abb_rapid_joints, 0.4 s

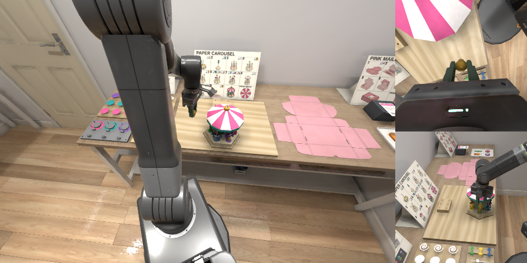R joints 23 23 100 1 57 -69, 404 -214 184, 1 0 -100, -71 70 0, 27. Torso joints 428. Camera -98 -30 685, 59 -24 -77, -38 -92 0
MoveAbsJ [22.9,22.9,99.5,0.6,57.1,-68.7], vmax, fine, tool0;
g_MoveTo 26.7;
Set_torso [428.0];

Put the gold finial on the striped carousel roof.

MoveAbsJ [33.1,19.9,92.4,0.1,67.6,-99.9], vmax, fine, tool0;
g_MoveTo 21.8;
